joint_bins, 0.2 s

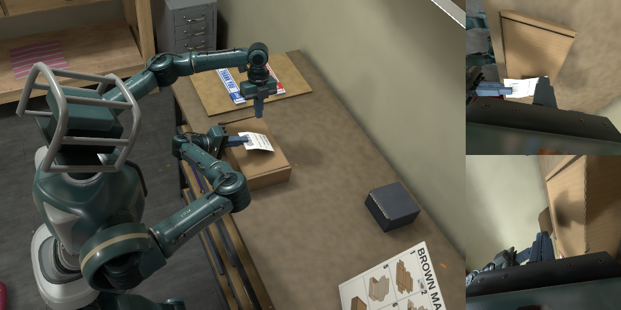R joints 96 -11 -110 93 22 -99 24, 518 112 953, 98 -6 -21, -21 1 -98, 0. L joints 96 26 -80 52 101 -97 -64, 602 180 980, -2 -25 -97, 100 -5 -1, 0. Torso joints 306. Base. Camera 43 -739 2039, 29 57 -77, 91 -41 5

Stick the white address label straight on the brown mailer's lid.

126 128 126 126 126 130 129 0 128 128 128 128 128 128 128 1 128 128 128 128
